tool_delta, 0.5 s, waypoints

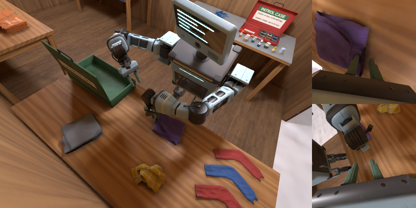R -48 676 637, 47 82 -33, -76 19 -62, 35. L 100 901 531, 31 94 -16, -83 35 43, 30. Base. Camera 941, 9 81 58, 99 -11 0

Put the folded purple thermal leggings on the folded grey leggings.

L500514485483500500500
